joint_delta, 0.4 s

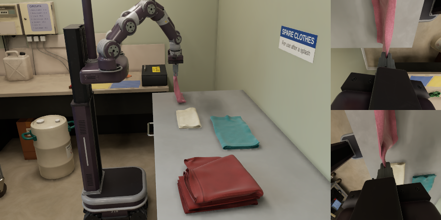R joints -31 45 1 94 0 39 -60, 452 44 1019, 1 1 -100, 100 0 1, 3. L joints 8 39 5 102 -1 33 -111, 474 246 1018, 0 0 -100, -97 23 0, 5. Torso joints 813. Base. Camera 224 -1796 1534, 8 92 -38, 100 -9 -2

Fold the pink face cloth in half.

R503407472597496531521499 L486366527577505534597499 B500500500
